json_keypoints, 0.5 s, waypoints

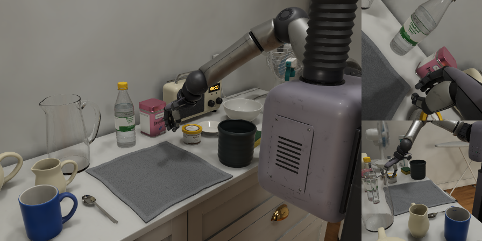R 590 -145 67, 2 0 -100, 100 -2 2, 12, tips 14 32 101, 18 53 104, 3 60 104, -10 62 102. Camera -201 529 516, 69 -62 -38, -67 -74 0
{"arm": {"points": [587.8, -145.1, 186.9, 574.4, -144.7, 66.6, 606.6, -145.5, 67.3], "thumb": [13.8, 31.6, 101.2], "index": [17.6, 53.3, 103.8], "middle": [3.4, 59.6, 103.9], "ring": [-10.4, 61.7, 102.3]}}

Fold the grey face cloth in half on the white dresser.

{"arm": {"points": [590.3, -143.8, 178.6, 568.1, -143.1, 58.0, 618.8, -144.3, 59.4], "thumb": [13.0, 17.8, 104.4], "index": [17.6, 61.2, 105.5], "middle": [3.4, 61.1, 104.9], "ring": [-10.5, 61.5, 102.3]}}
